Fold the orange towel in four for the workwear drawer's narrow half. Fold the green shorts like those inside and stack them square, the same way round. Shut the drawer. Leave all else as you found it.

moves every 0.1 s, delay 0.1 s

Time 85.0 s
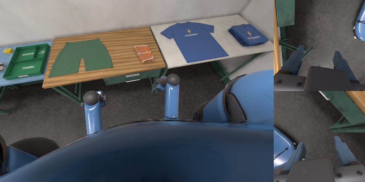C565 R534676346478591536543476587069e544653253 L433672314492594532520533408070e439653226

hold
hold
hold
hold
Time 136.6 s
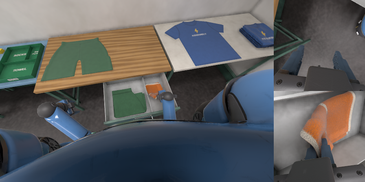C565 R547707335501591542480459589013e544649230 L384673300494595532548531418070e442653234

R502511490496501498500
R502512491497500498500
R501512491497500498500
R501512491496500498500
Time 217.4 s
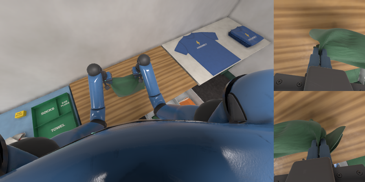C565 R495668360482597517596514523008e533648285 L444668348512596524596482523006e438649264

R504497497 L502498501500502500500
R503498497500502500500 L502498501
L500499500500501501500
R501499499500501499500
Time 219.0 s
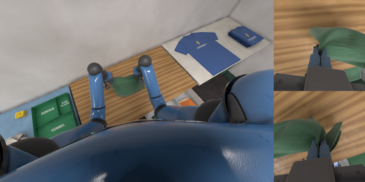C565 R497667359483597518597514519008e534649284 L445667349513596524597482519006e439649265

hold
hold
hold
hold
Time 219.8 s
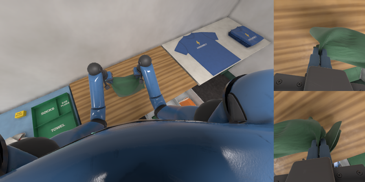C565 R497667359483597518597514519008e534649284 L445667349513596524597482519006e439649265

hold
hold
hold
hold
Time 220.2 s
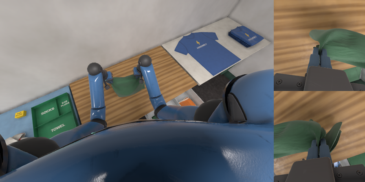C565 R497667359483597518597514519008e534649284 L445667349513596524597482519006e439649265

hold
hold
hold
hold
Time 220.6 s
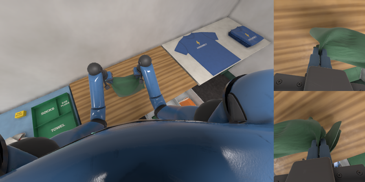C565 R497667359483597518597514519008e534649284 L445667349513596524597482519006e439649265

hold
hold
hold
hold
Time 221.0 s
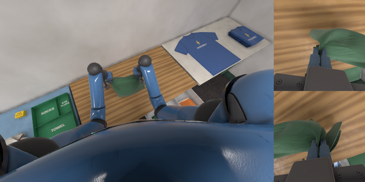C565 R497667359483597518597514519008e534649284 L445667349513596524597482519006e439649265

hold
hold
hold
hold
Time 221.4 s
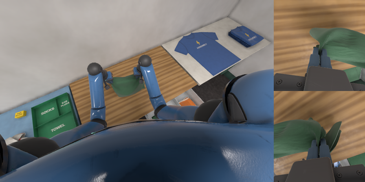C565 R497667359483597518597514519008e534649284 L445667349513596524597482519006e439649265

hold
hold
hold
hold
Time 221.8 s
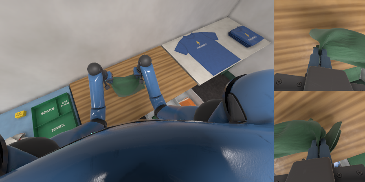C565 R497667359483597518597514519008e534649284 L445667349513596524597482519006e439649265

hold
hold
B498500502
B490498507
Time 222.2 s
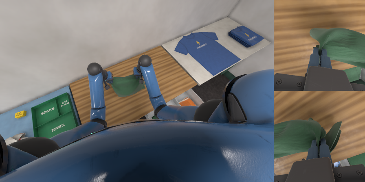C565 R497667359483597518597514519008e534649284 L445667349513596524597482519006e439649265

B478496515
B466493523
B456491529
B447489535
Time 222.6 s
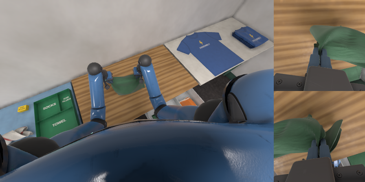C565 R497667358483597517597514519008e534649281 L445667348513596523597482519006e439649262

B441488539
B439487541
L500500500 B439487542
B441487542
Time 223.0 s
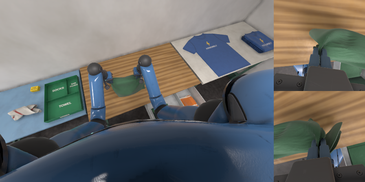C565 R497667359483597518597514519008e534649285 L445667349513596524597482519006e439649266

B444488539
B450489534
B458491528
B469494522
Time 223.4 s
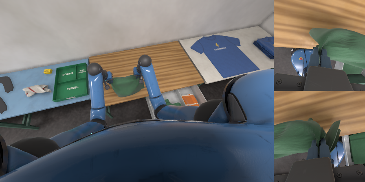C565 R497667359483597518597514519008e534649285 L445667349513596524597482519006e439649266

B480497515
R499502505 B491498506
B496496501
B492490499
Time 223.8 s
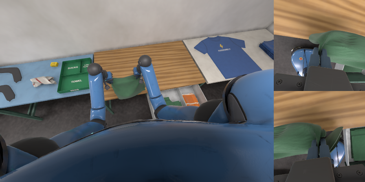C565 R496666359483597518597514519008e533649286 L445666349513596524597482519006e438649266

B484481500
B477474500
B472469500
B469466499
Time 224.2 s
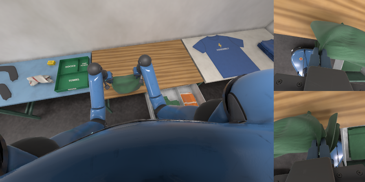C565 R497667358483597517597513519008e536649282 L446668348513596523597482519006e441649263

B469465499
B471467499
B475471500
B480477500
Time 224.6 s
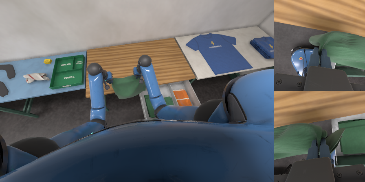C565 R496667359482597518597514519008e533649285 L445667349513596524597483519006e438649266

B486483500
B492491500
B498495500
B501492500
